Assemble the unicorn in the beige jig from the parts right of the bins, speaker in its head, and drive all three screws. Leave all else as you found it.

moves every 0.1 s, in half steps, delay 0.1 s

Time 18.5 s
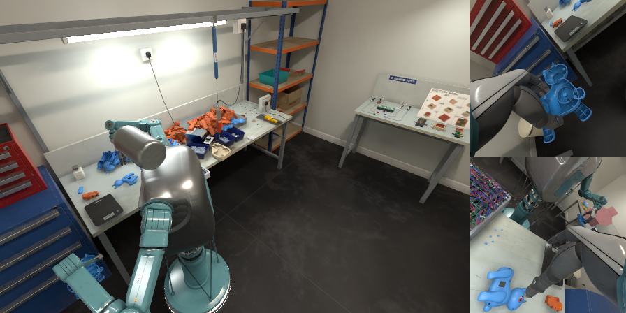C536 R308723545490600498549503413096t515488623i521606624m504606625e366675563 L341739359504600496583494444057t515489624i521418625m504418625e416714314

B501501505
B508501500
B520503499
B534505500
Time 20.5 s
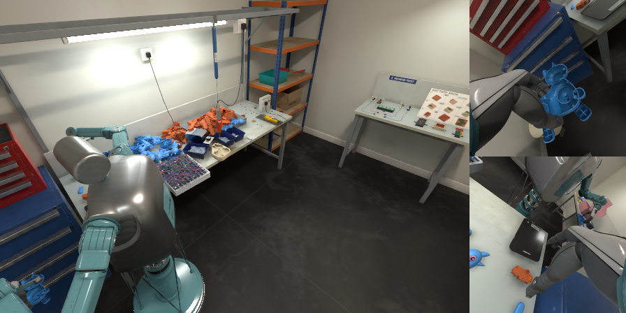C536 R261723525490599498549503413096t515488623i521606624m504606625e320675543 L296739339505600495583494445057t515489624i521418625m504418625e372714295

R491558487500498500500t500508501i500492501m500491500
R490580483t500512501i500489501m500488500
R488588481500498500500t500511500i500488500m500488500
R488592479500496500500t500511500i500489500m500488500
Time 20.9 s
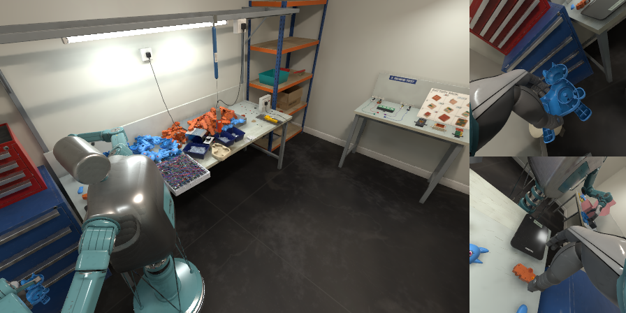C536 R259736522491600497550502414083t515498625i521596626m504596625e318678542 L296739339505600495583494445057t515489624i521418625m504418625e372714295

R488592479t500506501i500496500m500497500
R488586481500498500500t501526499i500484500m500491499
R490576483500498500500t500503500i500497500m500497500
R493554487500498500500t501517498i500489499m500493499
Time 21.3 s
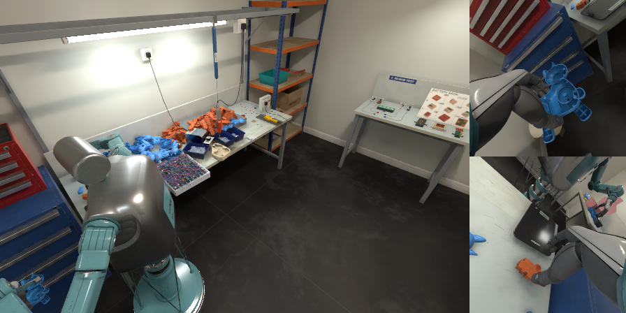C536 R257757517491600497552502415051t516517625i521581626m504585625e311688537 L296739339505600495583494445057t515489624i521418625m504418625e372714295

R497534494t499492500i500504500m500499501
R498514498t500493500i500504500m500501501
hold
Rm500501500
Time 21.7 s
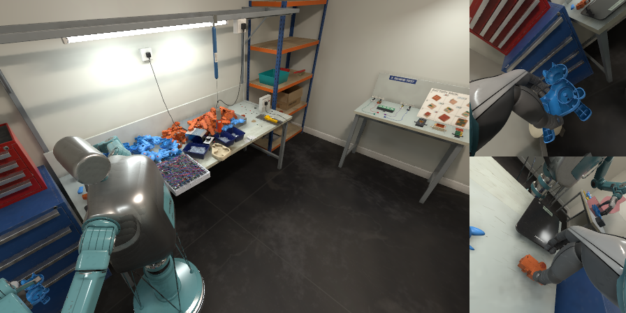C536 R256762516491600497553502415060t515510625i521584626m504585626e310690536 L296739339505600495583494445057t515489624i521418625m504418625e372714295

Ri500501500
R500500500t500499500
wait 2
R502520500498498500500t500504500i500496500m500495500
R502538500
R500546502i500496500m500495500
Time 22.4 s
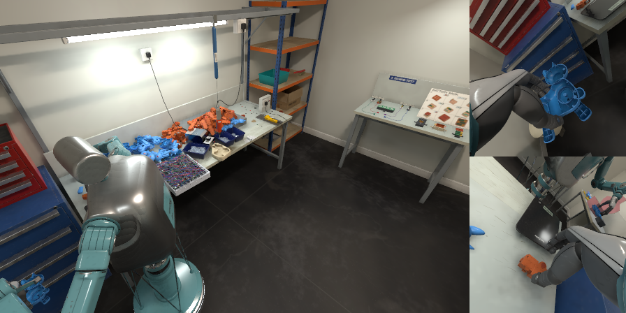C536 R256765516491600496553501415058t515510625i521583626m504583626e309692534 L296739339505600495583494445057t515489624i521418625m504418625e372714295

R500544502t500504500i500495500m500495500
R502536500t500504500i500495500m500494500
R502524500i500495500m500494500
R500512500t500504500i500494500m500494500
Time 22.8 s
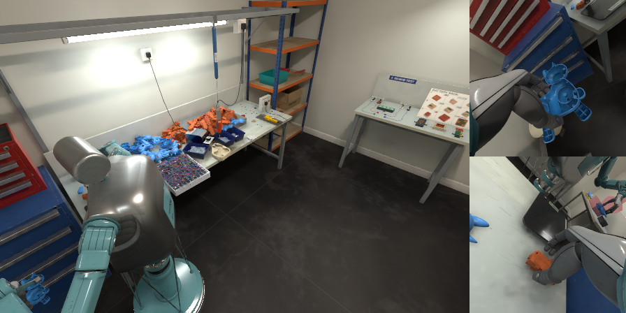C536 R256772517491600496553501415049t516514625i521578626m504577626e307695532 L296739339505600495583494445057t515489624i521418625m504418625e372714295

Rt500504500i500494500m500494500
Rt499504500i500494500m500494500
Rt499505500i500494500m500494500
Rt500505500i500494500m500494500
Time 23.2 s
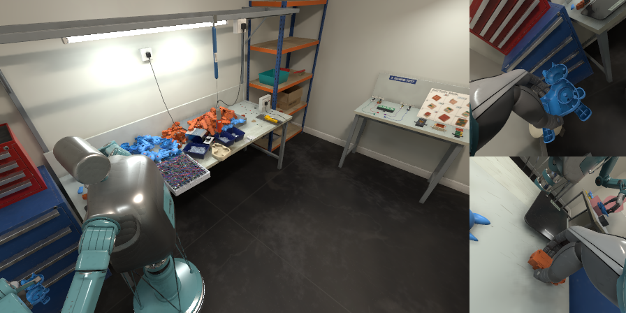C536 R256774517491600496553501415038t515518625i521571626m504570626e307696532 L296739339505600495583494445057t515489624i521418625m504418625e372714295

Rt500501500i500494500m500499500
Rt500503499i500498499m500498499
Rt500509498i500496498m500497498
Rt501516497i500493498m500495498 Lt499483498
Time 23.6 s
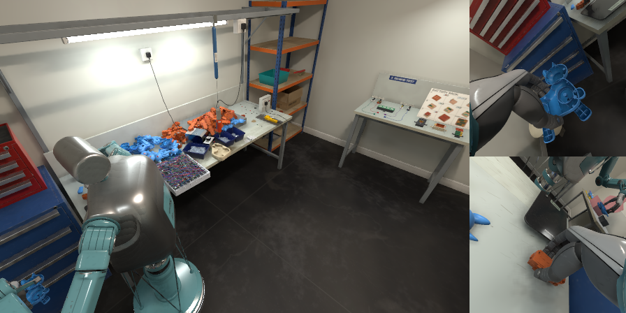C536 R256774517491600496553501415034t515518625i521567626m504567626e307696532 L296739339505600495583494445057t515489624i521418625m504418625e372714295

R500494500t501519496i500490497m500494498e496490502
R500466500
R500434500m500493498
R502408498
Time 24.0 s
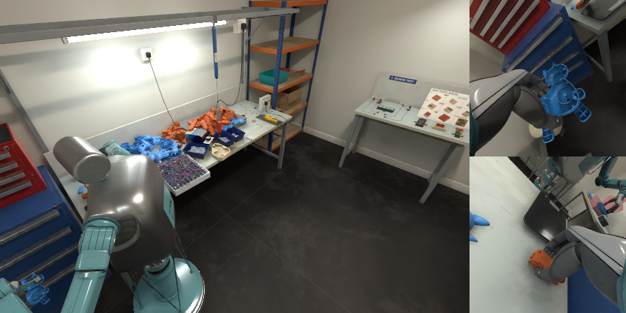C536 R256769517491600496553501415031t515521624i522566625m504567625e308692534 L296739339505600495583494445057t514489624i521418625m504418625e372713295

R501396492498502498500
R505402472498512498500
R507420448498522498500 Lt502483498
R511450429498530498500
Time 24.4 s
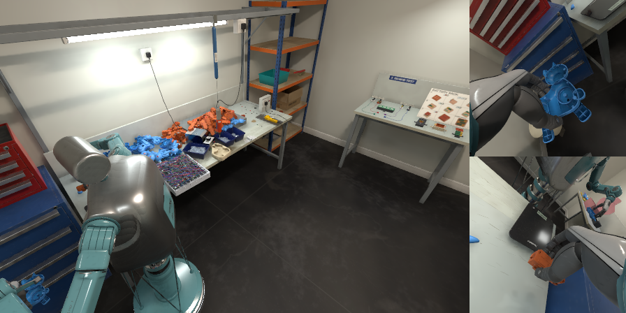C536 R257748513492600496548501412031t515521624i522566625m504567626e314683540 L296739339505600495583494445057t514489624i521418625m504418625e372713295

R512476417498534498500
R515490411498536498500
R513492411498536498500
R513492411496536498500
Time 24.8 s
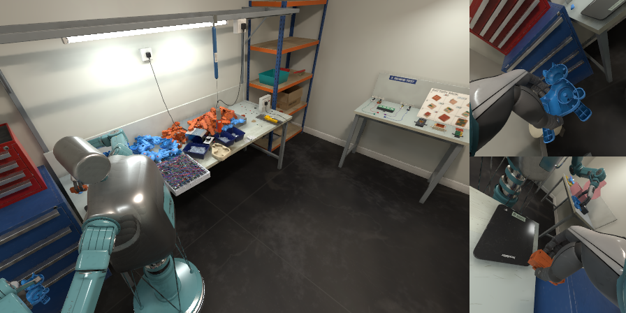C536 R259743497492600498528500404031t515521624i522566625m504567626e318681542 L296739339505600495583494445057t515489624i521418625m504418625e372713295

R513494411496536500500
R513494411498536500500
R513492411498538498500
R513492411498538498500
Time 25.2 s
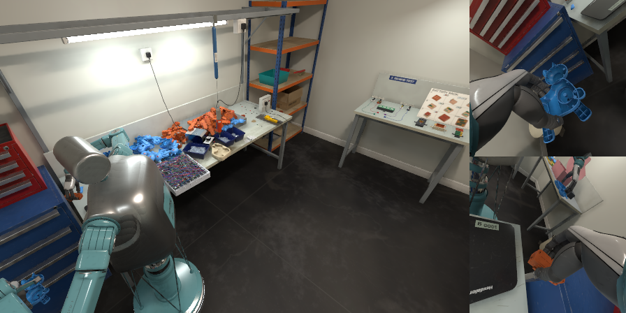C536 R262741476493600499499499400031t515521624i522566625m504567626e318681542 L296739339505600495583494445057t515489624i521418625m504418625e372713295

R515492411498536498500e477508488
R514492415498534498500
R511492423498532498500
R509496443498526498500
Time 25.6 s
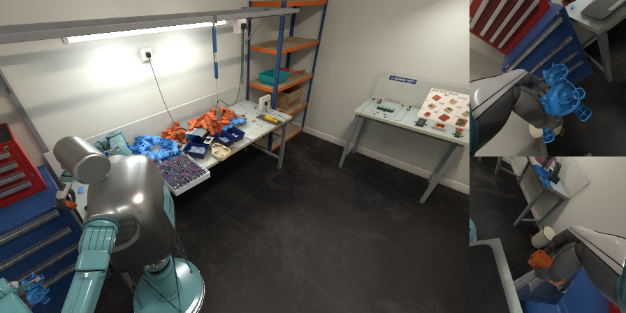C536 R265740460494600500476499403031t515521624i522566625m504567626e314682540 L296739339505600495583494445057t515489624i521418625m504418625e372714295

R503496464498516500500
R502498482498508500500t502517497i499490498
hold
hold
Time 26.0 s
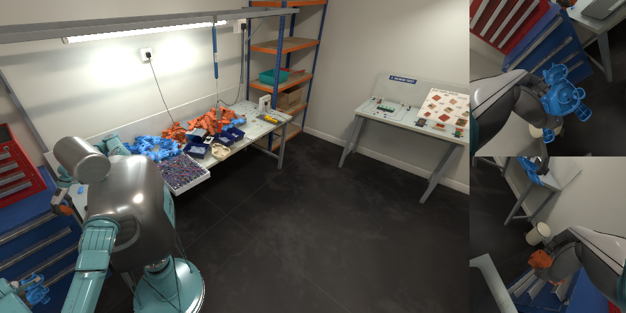C536 R266739451495600500463498407031t515521624i522566625m504567626e309685537 L296739339505600495583494445057t515489624i521418625m504418625e372714295

hold
hold
hold
B499500498
B496500491
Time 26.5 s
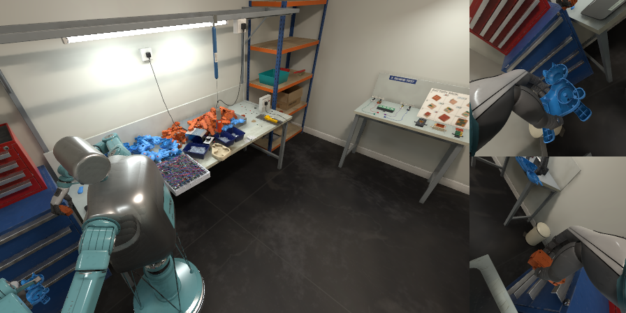C536 R266739450495600500463498407031t515521625i521567626m504567626e310685537 L296739339505600495583494445057t515489624i521418625m504418625e372714295

B492500482
B487501472
B483501463
B480502454
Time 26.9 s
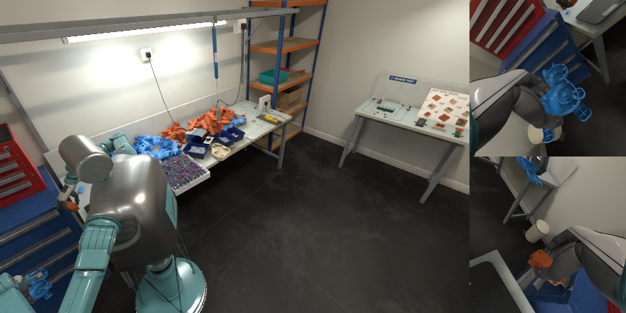C536 R272739459495600500457498410031t515521625i521567626m504567626e319685541 L295739346504600495580493440057t515489624i521418625m504418625e369714296

B478502446
B475502440
B472503434
B469503429
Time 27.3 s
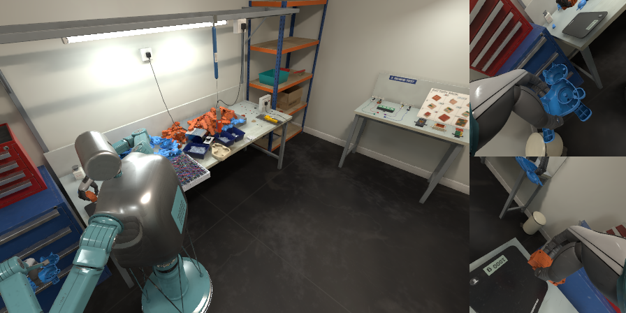C536 R294739481495600501440498420031t515521625i521567626m504567626e359685553 L294739366503600494566493425057t515489624i521418625m504418625e355714303

B467503425
B467504423
B467504421
B466504421
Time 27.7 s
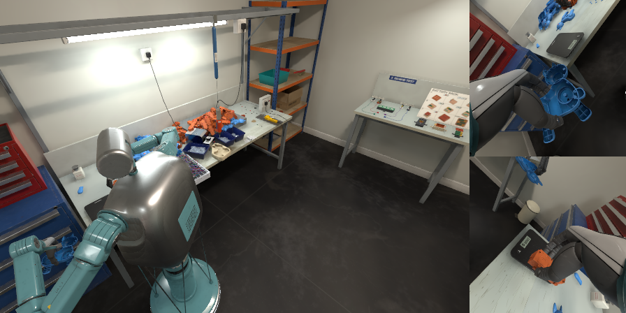C536 R326739502495600502423498436031t515521625i521567626m504567626e405685556 L298739390502600494547493412057t515489624i521418625m504418625e343714315

B466504422
B467504424
B469503427
B471503431
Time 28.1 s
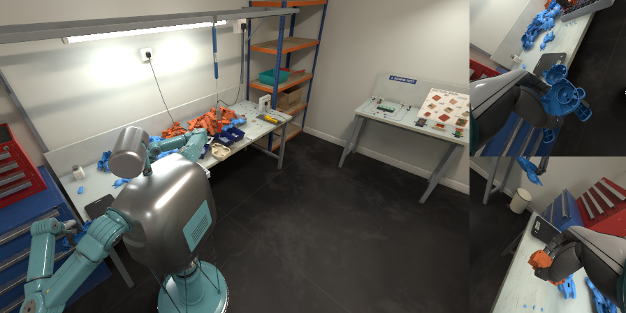C536 R361739514496600503410498456031t515521625i521567626m504567626e451685549 L308739412500600493525493403057t515489624i521418625m504418625e334714328

B474503437
B476502444
B479501451
B483501459
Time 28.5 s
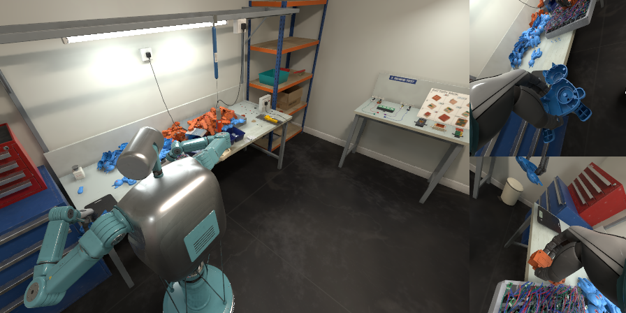C536 R389739518496600504404498473031t515521625i521567626m504567626e484685536 L319739427499600493507493400057t515489624i521418625m504418625e329714340

B486501468
B490501477
B494500486
hold
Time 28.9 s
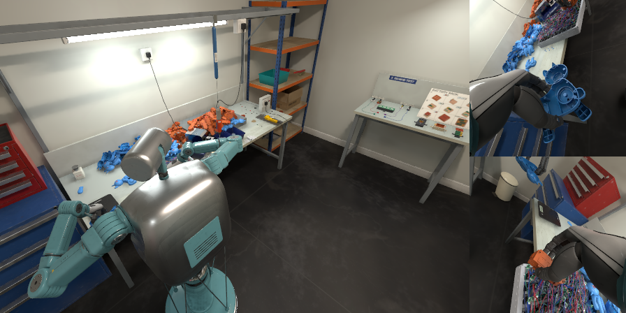C536 R401739518497600504402498480031t515521625i521567626m504567626e495685530 L324739432499600494500494400057t515489624i521418625m504418625e328714344

B501496500
B502491501
B502484501
B503478500
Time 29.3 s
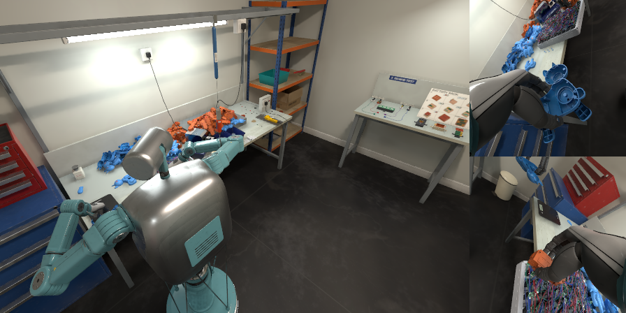C536 R402739520497600504402498480031t515521625i521567626m504567626e498685530 L325739435499600494499494400057t515489624i521418625m504418625e329714346

B504473500
B505468500
B505462500
B506457500
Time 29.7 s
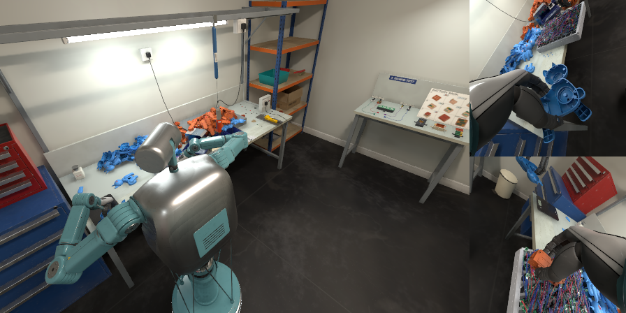C536 R411739533497600504402498480031t515521625i521567626m504567626e507685544 L334739447499600494500494400057t515489624i521418625m504418625e338714359

R502500502 B507453501
B507448501
B508444500
B509441500
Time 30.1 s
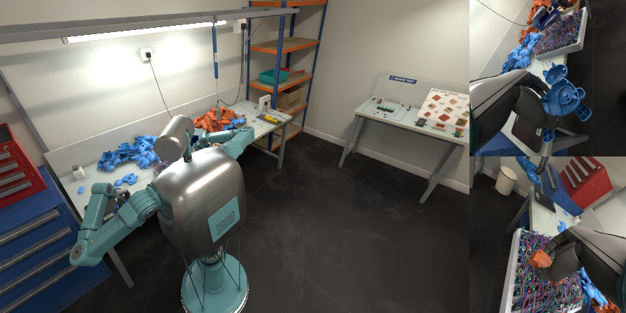C536 R422739549497600504402498480031t515521625i521567626m504567626e516685557 L345739463499600494500494400057t515489624i521418625m504418625e348714373

B509438501
B509435501
B510433500
B510431500
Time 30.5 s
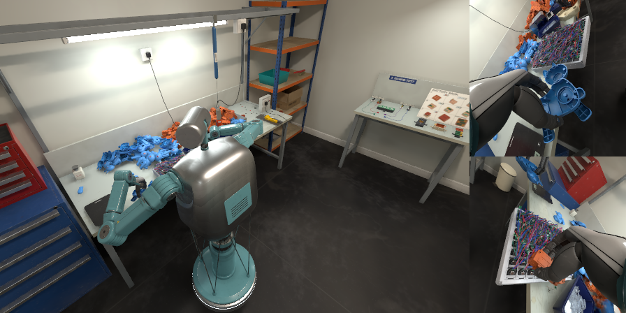C536 R440739576497600504402498480031t515521625i521567626m504567626e536685587 L363739489499600494500494400057t515489624i521418625m504418625e368714402

B510430501
Rt500517496i499490497 B510429501
B510428501
B510428501
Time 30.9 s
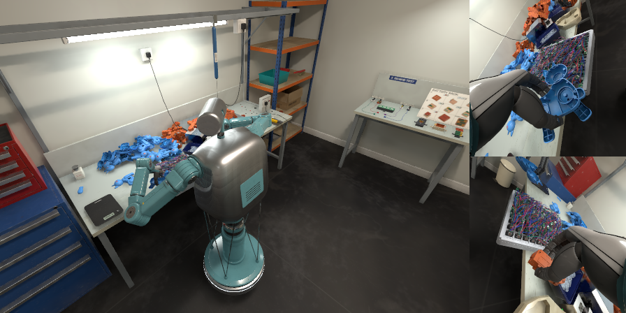C536 R458739602497600504402498479031t515521625i521566625m504567626e554685613 L381739516499600494500494400057t515489624i521418625m504418625e386714428

B510429500
B510431500
B510432501
B510434501
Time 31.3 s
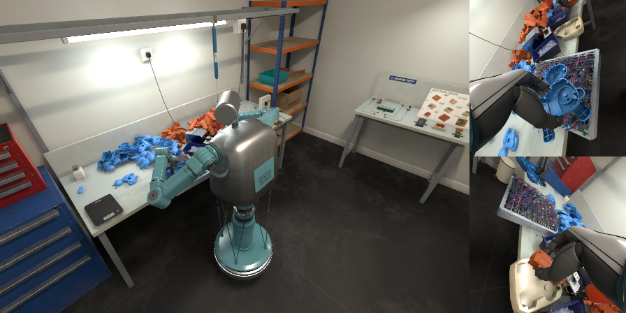C536 R473739625497600504402498479031t514521625i520566625m504567626e567685633 L397739538499600494500494400057t515489624i521418625m504418625e399714447

B509437500
B509440500
B508443501
B508446501
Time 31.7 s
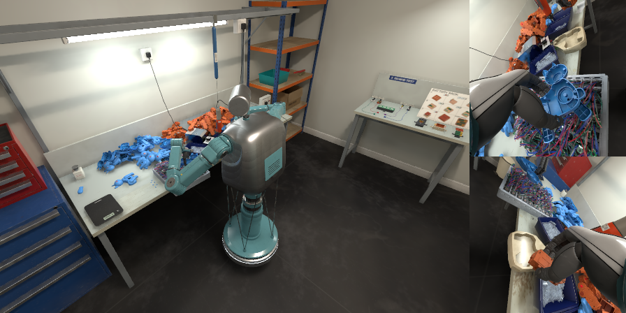C536 R489739648497600504402498479031t514521625i520566625m504567626e583685657 L413739561499600494500494400057t515489624i521418625m504418625e415714471

B507451500
B507456500
B506460500
B505465501
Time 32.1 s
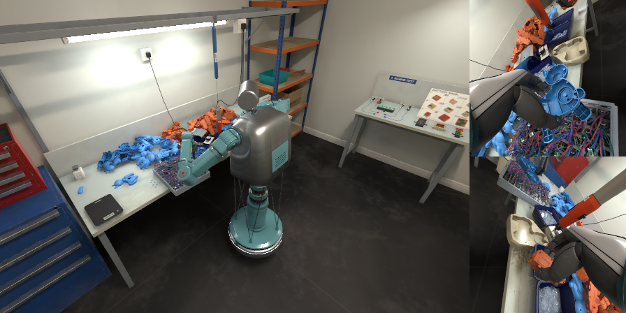C536 R501739667497600504402498479031t514521625i520566625m504567626e597685679 L426739581499600494500494400057t515489624i521418625m504418625e430714493

B504471501
B503476500
B502482500
B502488500
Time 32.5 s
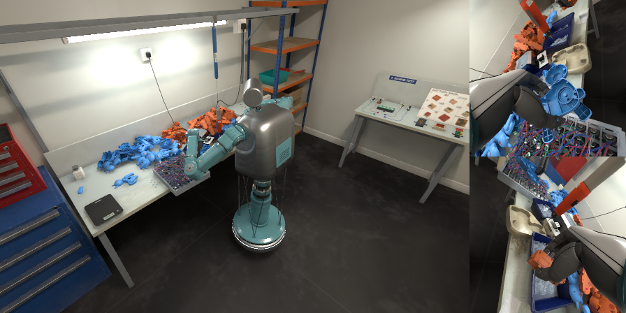C536 R508739677497600504402498479031t514521625i520566625m504567626e603685688 L432739590499600493501493400057t515489624i521418625m504418625e437714502

B501494500
hold
hold
hold
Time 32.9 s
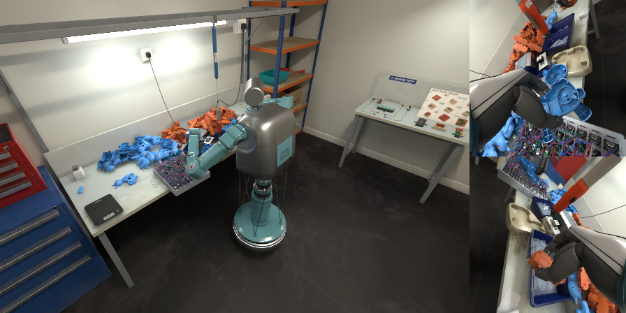C536 R508739678497600504402498479031t514521625i520566625m504567626e604685689 L433739591499600494501494400057t515489624i521418625m504418625e438714503

hold
L514508519500488500500
L528516539502476500500
L537520554502468500500
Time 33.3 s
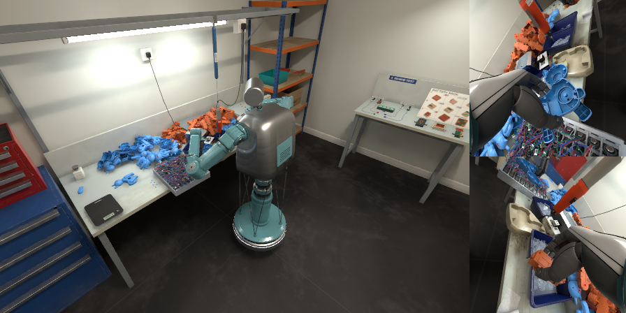C536 R508739678497600504402498479031t514521625i520566625m504567626e604685689 L435740594499600494506494400057t515489624i521418625m504418625e438715505

L541522558502464502500
L544522560504462502500
L544522560504462500500
L544522560504464500500
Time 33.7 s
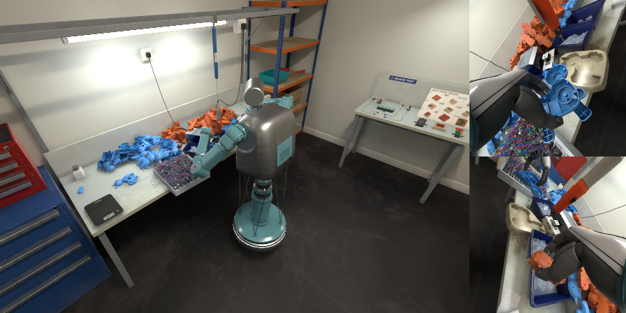C536 R508739678497600504402498479031t514521625i520566625m504567626e604685689 L445745608500600496536496407057t515489624i521418625m504418625e443727522

L542524560502464502500
L542524560502462502500
Rt502517496 L544522560504462502500
L544522560504462502500
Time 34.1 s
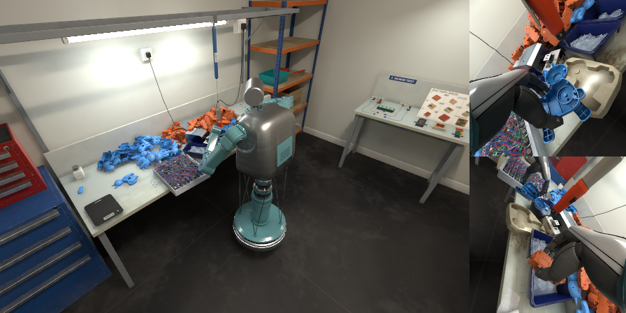C536 R508739678497600504402498479031t514521624i520566625m504567626e604685689 L454750621500600497560498420057t515489624i521418625m504418625e453735539

L542524560504464500500
L541526558502466500500
L537528552502468502500
L525530533502480502500
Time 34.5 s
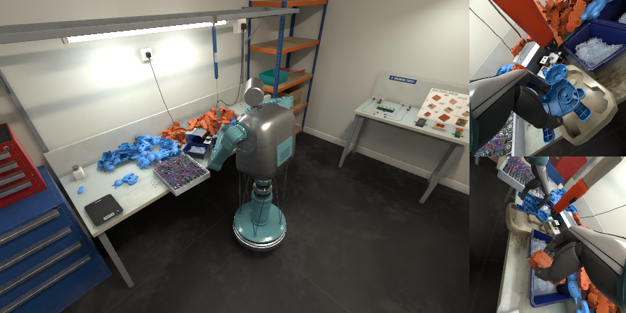C536 R508739678497600504402498479031t515521624i520566625m504567626e604685689 L463756633500600499579499438057t515489624i521418625m504418625e464738554

L511532513502492500500
L502520502
hold
L500500500
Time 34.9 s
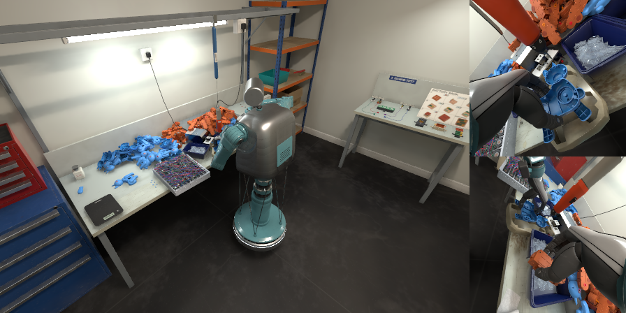C536 R508739678497600504402498479031t515521624i520566625m504567626e604685689 L464760635500600500581500441057t515489624i521418625m504418625e467739555

hold
hold
L500514500
L500530502
L500532502
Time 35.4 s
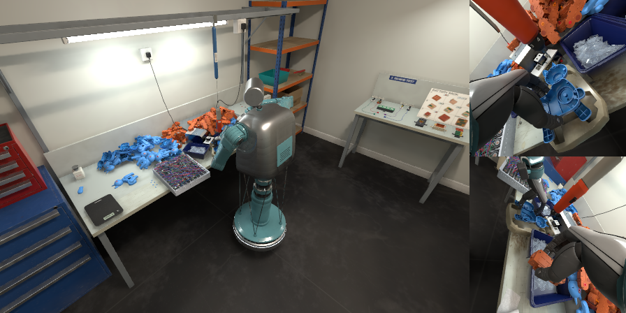C536 R509739678497600504402498479031t515521624i520566625m504567626e604685689 L464762635500600500581500441057t515489624i521418625m504418625e467739554

L500528500
L500524498
L500518500
L500510500
